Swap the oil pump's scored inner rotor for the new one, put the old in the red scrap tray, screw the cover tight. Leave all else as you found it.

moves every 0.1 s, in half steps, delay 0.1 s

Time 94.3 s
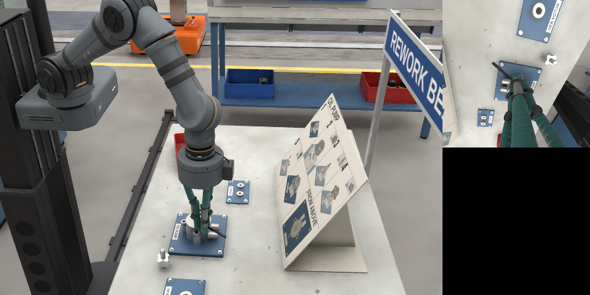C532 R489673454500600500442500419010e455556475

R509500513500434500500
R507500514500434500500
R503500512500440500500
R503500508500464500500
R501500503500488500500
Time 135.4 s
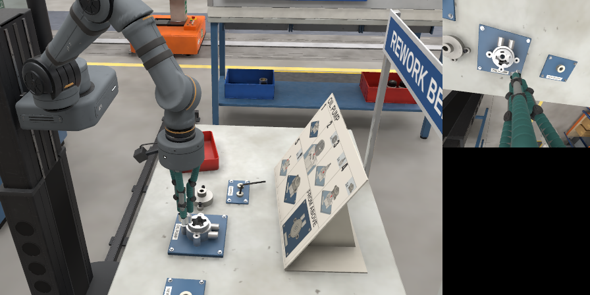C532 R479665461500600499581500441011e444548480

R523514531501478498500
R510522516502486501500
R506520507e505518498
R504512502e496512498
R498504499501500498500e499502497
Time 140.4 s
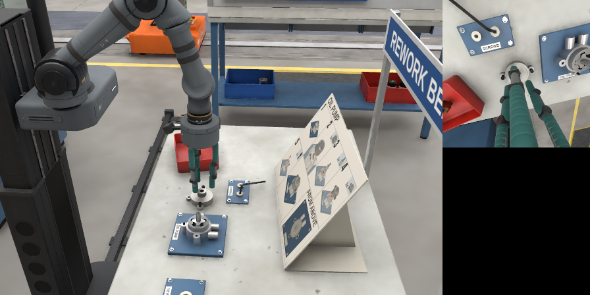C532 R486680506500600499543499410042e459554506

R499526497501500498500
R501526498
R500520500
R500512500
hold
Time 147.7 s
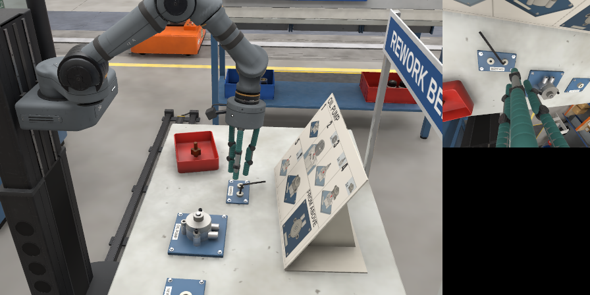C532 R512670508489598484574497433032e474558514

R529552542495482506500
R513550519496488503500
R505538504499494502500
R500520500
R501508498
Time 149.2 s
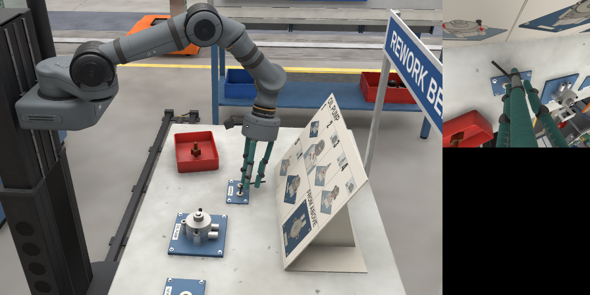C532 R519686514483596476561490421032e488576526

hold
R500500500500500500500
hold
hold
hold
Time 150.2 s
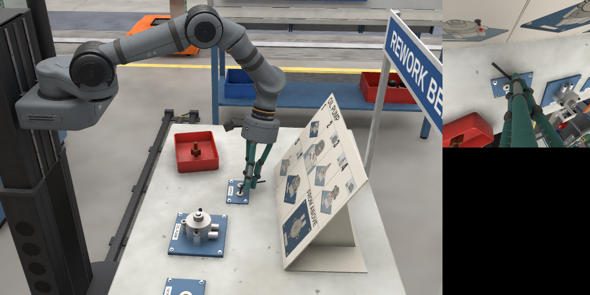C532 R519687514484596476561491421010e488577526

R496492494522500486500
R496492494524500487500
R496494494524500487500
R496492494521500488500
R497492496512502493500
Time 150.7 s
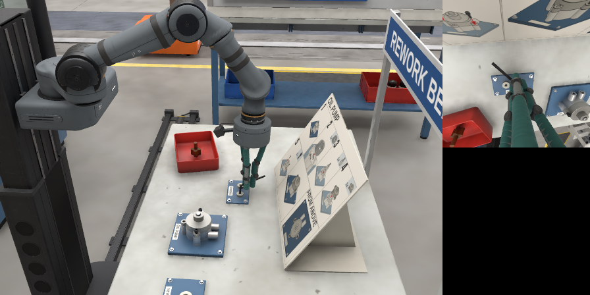C532 R518685513498600496560498420010e480570515

R501492498
R500484500500500500500
R500472500500498500500
R495456496500488500500
R489444490499476502500
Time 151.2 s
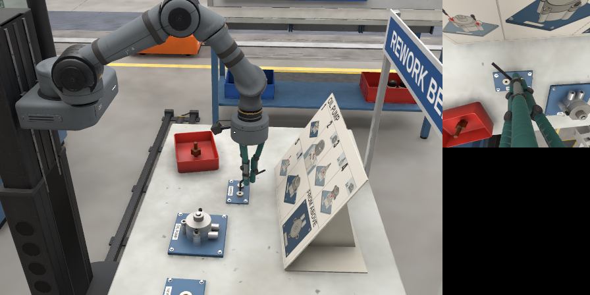C532 R518680512501600500561500421010e476566511

R471436473499460502500
R447436453499448502500
R428452437502442501500
R419470428502442501500
R421486429501444503500
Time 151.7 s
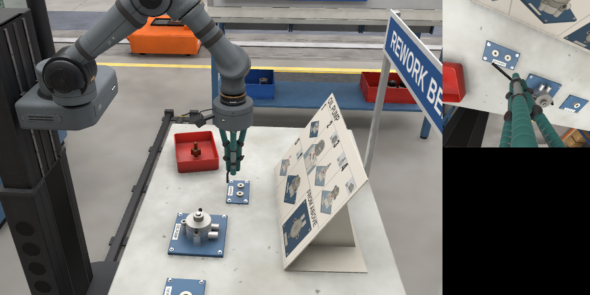C532 R505665500501600500589499455010e463552505

R425494434501448503500
R437504446499456502500
R452512457499464502500
R471520473499474502500
R486526487499484502500e501518489
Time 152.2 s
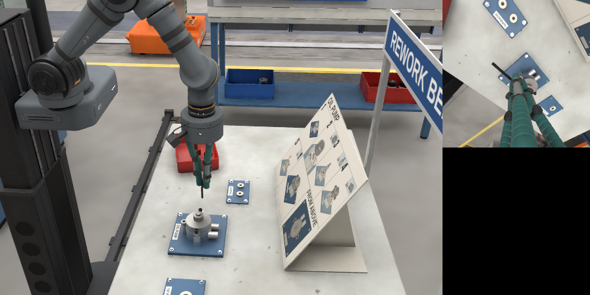C532 R488665485501600500600499496010e450547494

R495522496499492502500
R498512499
R500506500
R500504500
hold
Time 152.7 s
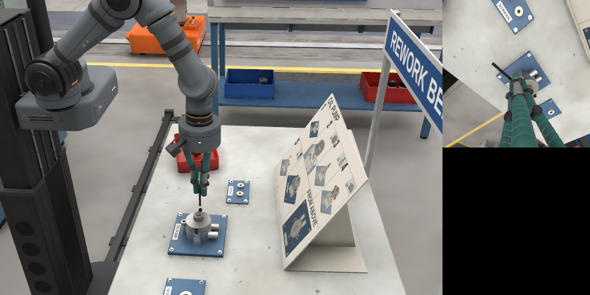C532 R487670484500600500600500501010e451550492

R500502500
hold
hold
hold
R500506500499500497500
R499510502497500496500
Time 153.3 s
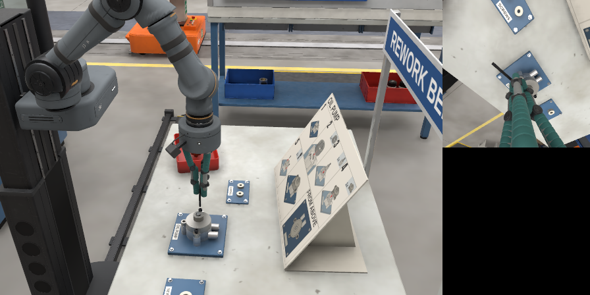C532 R487670484500600500600500501010e451550492

R499510502497500496500
R502506501
R501504498
R501504498
R500504500
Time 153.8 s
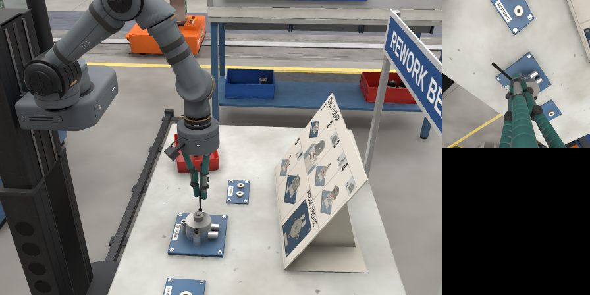C532 R487672484502600498600498501010e451551493

R500504500
R500506500
R502506501
R502504501
hold
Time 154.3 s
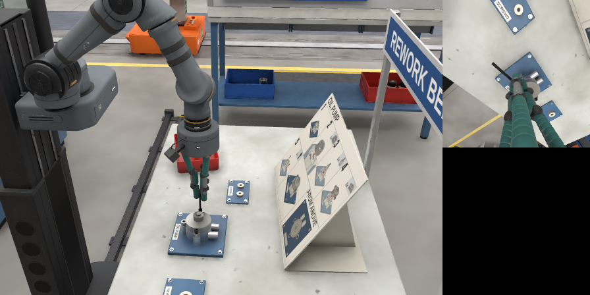C532 R487673484502600498600498501010e452552493

R500502500
hold
R502502501500504500500
R507502499500530500500
R513502495500558500500
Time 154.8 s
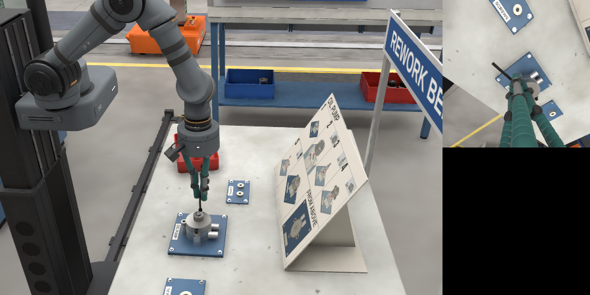C532 R487673484502600498600498496010e452552493

R516502494500570500500
R515502492501568498514
R510502494501542498500
hold
R500500500
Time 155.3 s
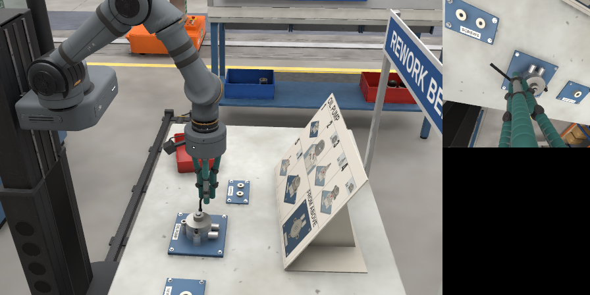C532 R490674483500600498585499448019e455553492

hold
hold
R500496500
R499480502
R497466507500500500476
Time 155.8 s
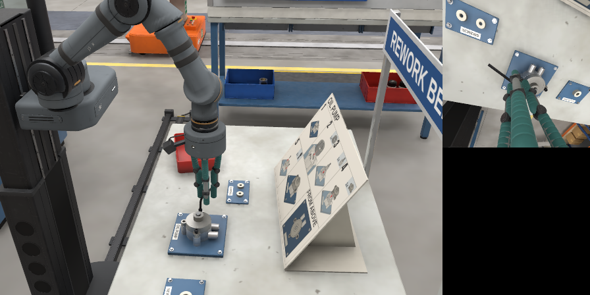C532 R490673483500600498586498448024e455553492

R487478536502500501500
R481504564
R486534553502500501500
R497550525
R520538500503498499500
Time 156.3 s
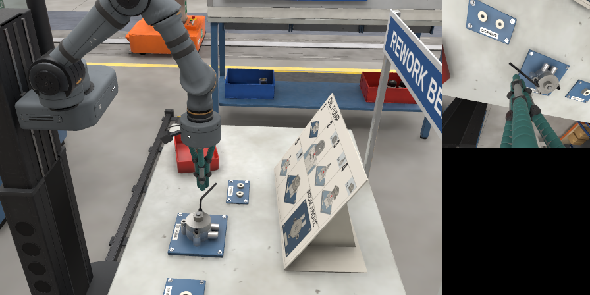C532 R487674493500600499585499448002e454550498

R544514486503496499500
R564500462
R570500436500496500500
R551502411500494500500e512534451
R520502397499496497500
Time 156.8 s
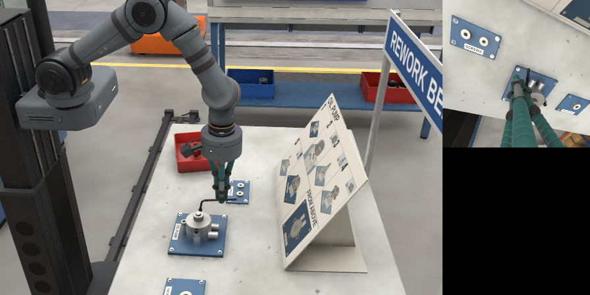C532 R501677483499600500587501451002e463558493

R480498398499496497500
R447498411499496497500
R422498436498496499500
R402500465498496499500
R397500502498496499500
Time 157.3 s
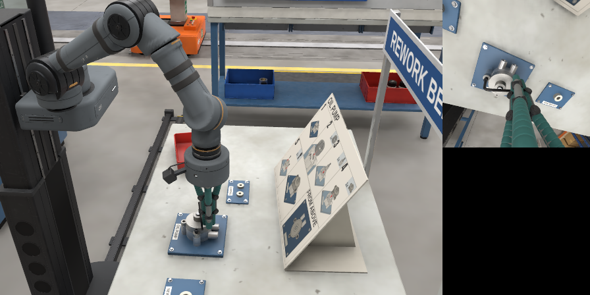C532 R489677460501600500589499455002e455560478

R402498538499496502500
R423498570501496503500
R450500591503496504500
R486500600501494503500e508484559
R519500600e523496564
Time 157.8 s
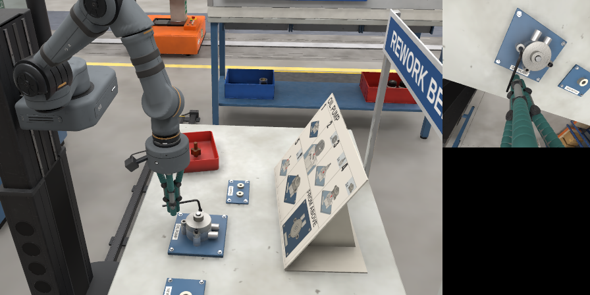C532 R469677476502600499591498459002e443551484

R554502587501496503500
R582502565502494501500
R598502531502494501500
R605500497503496499500
R596500461501496498500
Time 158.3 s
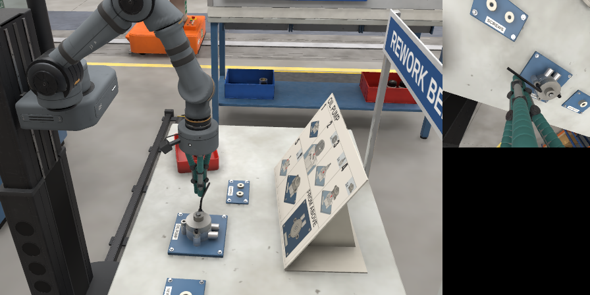C532 R488677493500600500593500463002e455553497

R577500430499494497500
R546500407499494497500
R516500397499496497500
R476500400499496497500
R444500412499496497500
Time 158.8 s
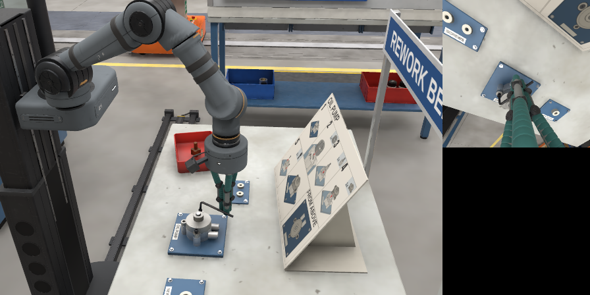C532 R502677471500600501595500467002e463561486

R416500438498496499500
R399500470499496502500
R398498509500496500500e434470495
R405498541500496500500
R425498571499496502500
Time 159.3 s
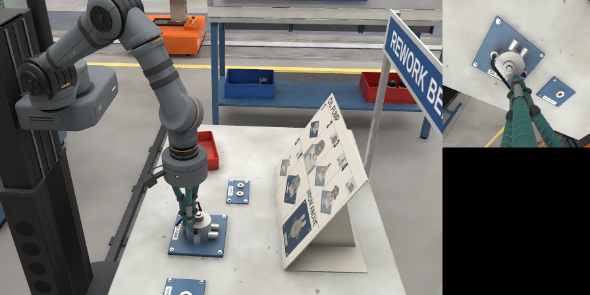C532 R477677462502600500596498471002e448556477

R452498592501496503500
R492500602501494503500
R526502601501494503500
R558502583503496504500
R585500560502496501500
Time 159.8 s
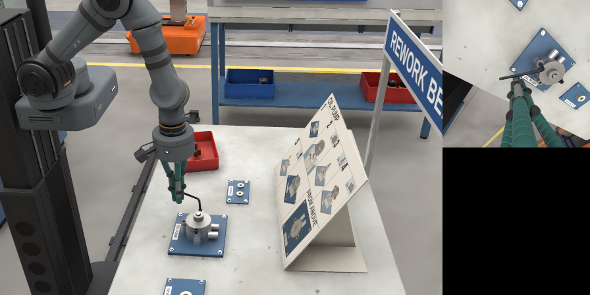C532 R473677487501600499597499476002e446550491

R600502527502494501500
R605502494501494498500
R594500456501496498500
R574500427499496497500
R542502407500496496500
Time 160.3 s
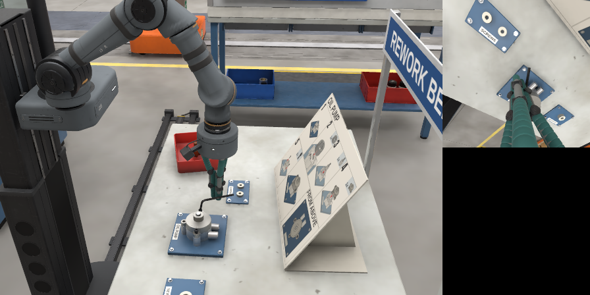C532 R499677486499600500598501480002e462557495

R509500396499496497500
R472500400499496497500
R441500415498494499500e450500447
R415498442
R397498474500496500500
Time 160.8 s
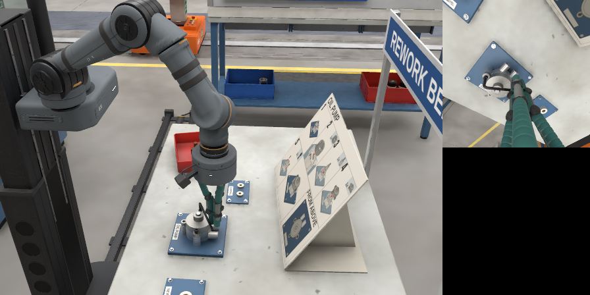C532 R494677461501600500599499485002e458561480

R398498514500496500500
R411500540499496502500
R447500532
R481500511
hold
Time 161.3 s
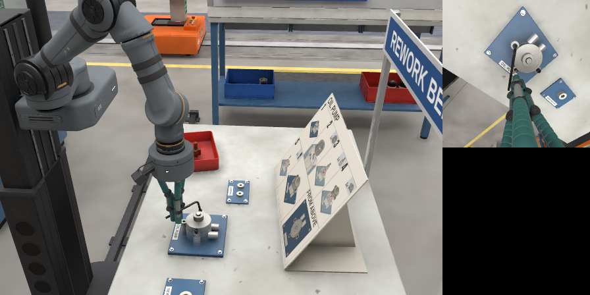C532 R472677465501600499599499488002e444553479

hold
hold
hold
hold
R502500501
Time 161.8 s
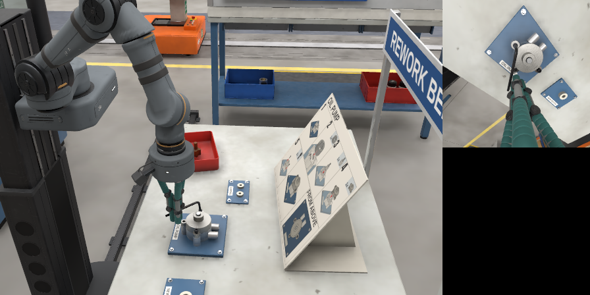C532 R472677465501600500599499488002e444553479

hold
hold
hold
R484500543500498500500
R472500587500496500500
R492498605500494500500
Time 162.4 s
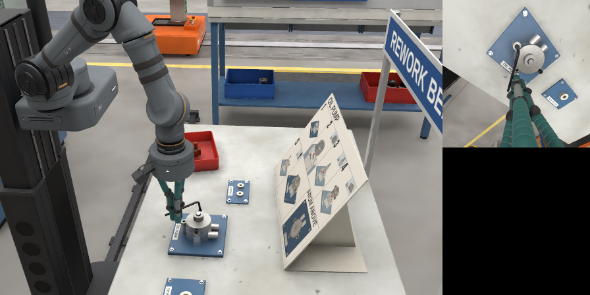C532 R471677469500600500599500488002e444552481

R526498601502494501500
R562502580502496501500
R588502557502496501500
R602500524502494501500
R603500489
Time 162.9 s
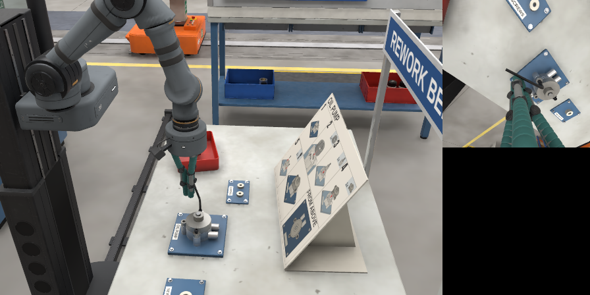C532 R481677492500600500600500493002e453551497

R591502452501496498500
R572502423499494497500
R539500403499494497500
R505500396499496497500
R467500402499496497500
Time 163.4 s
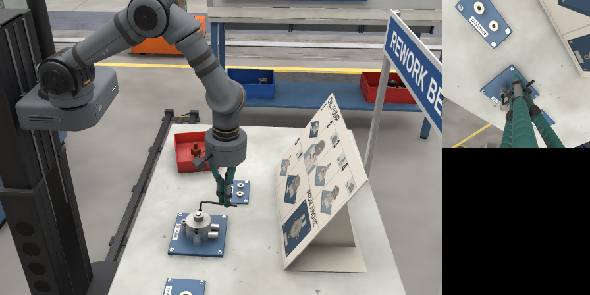C532 R502677478499600501600501498002e464560489

R436500416499496497500e446496446
R413498446498496499500e436480463
R399498479498496499500e436468481
R398498518498496499500e437466501
R408500549500496500500
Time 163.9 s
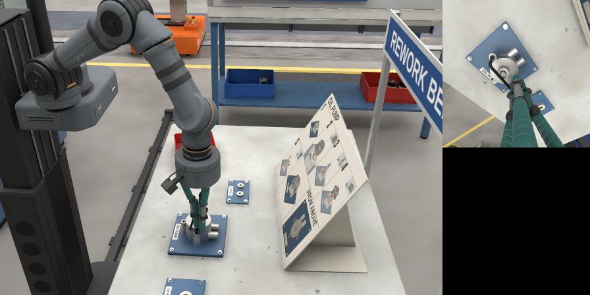C532 R484677460501600500600499502002e451557477

R429498575501496503500
R454500593501496503500
R491500604501496503500
R523500601501496503500
R554500587503496504500
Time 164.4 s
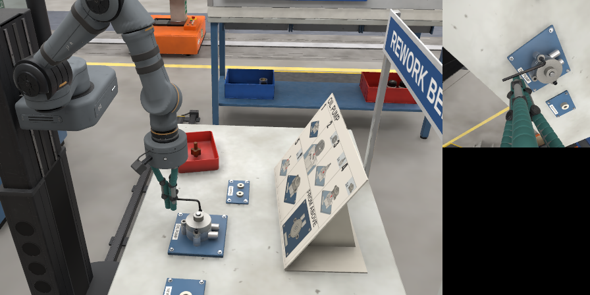C532 R468677481502600499600498506002e444549488

R578502568502502501500
R582502537503544499500
R575502509501590498500
R566500487501606498500
R560500475499604497500
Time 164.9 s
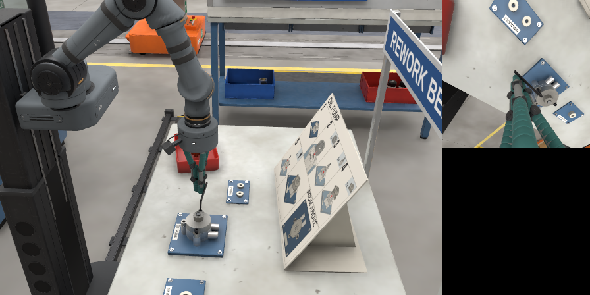C532 R487677496500600500596500473002e457552499

R552500469499598497500
R543500465498588499500e512516484
R533500463499574497500
R524500463497560496500
R515502474499534497500
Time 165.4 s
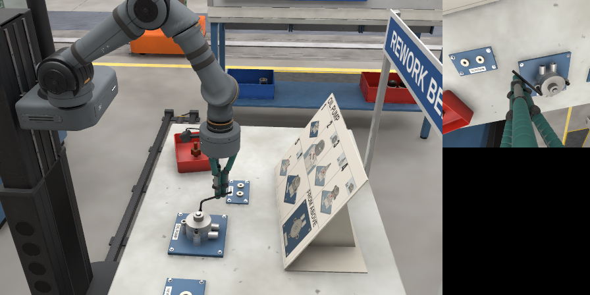C532 R499677489499600500541501409002e463557495

hold
hold
R502500492498500499500
hold
hold
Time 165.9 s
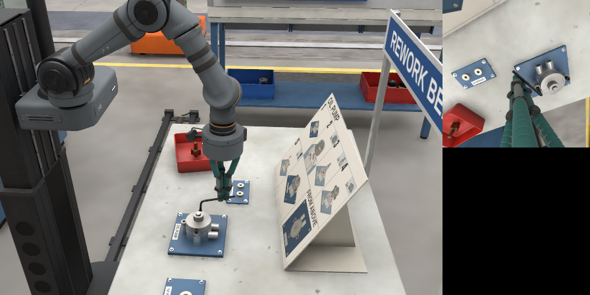C532 R501677487500600500526500403002e464558494

R495502502
R489500510
R489486510
R494470504499498502530
R487464485496490509500
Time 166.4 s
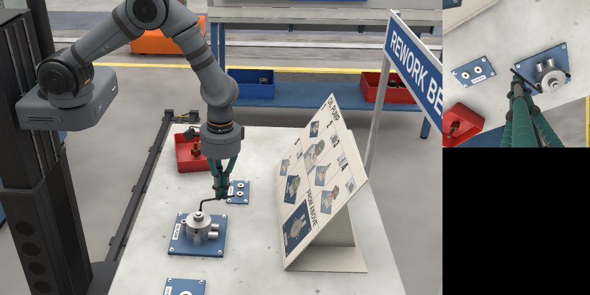C532 R499675488501600500525499403002e462556495

R477468469494484517500
R475484464496484518500
R479498466495486515500
R485506480496492509500
R494506495498496504500
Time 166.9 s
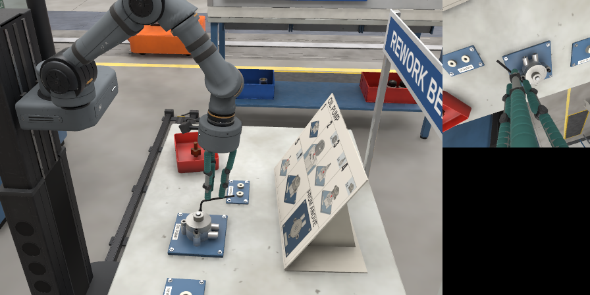C532 R494669481489599495537499407032e462554494

R498504499
hold
hold
hold
R500508500502498501500
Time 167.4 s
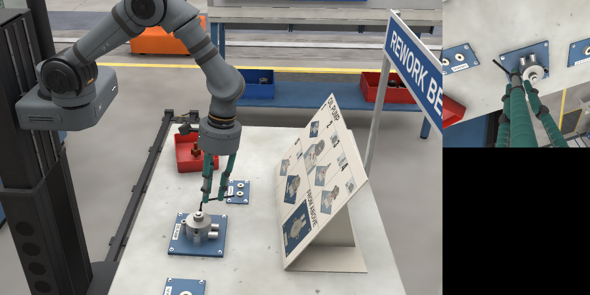C532 R493670480488599494538499408032e463555494

R500516500503496504500
R500522500503498504500
R500522500
R500512500
R500504500
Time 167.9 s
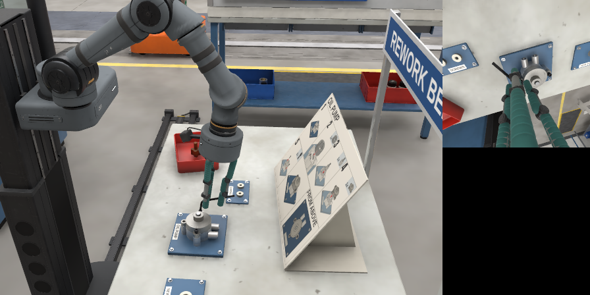C532 R493675480486599496540502408032e465558493

hold
R500500500501500498468
hold
R500500500500500500500
R500500500
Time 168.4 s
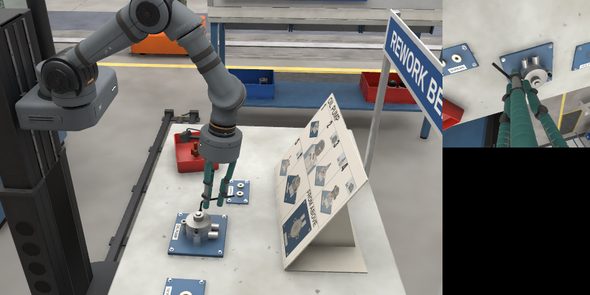C532 R493675480487599496540502408025e465558493

hold
hold
hold
hold
hold
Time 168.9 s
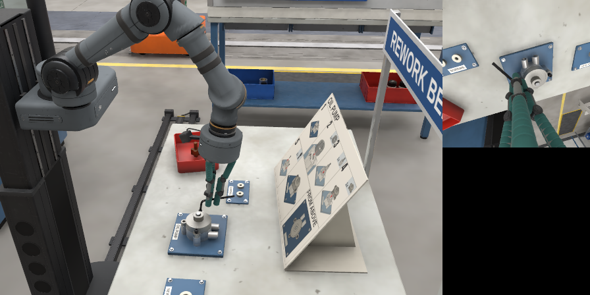C532 R493675480487599496540502408010e465558493

hold
R498496499502500492500
R496492500503500484500
R494490499506500483500
R496490498507500486500
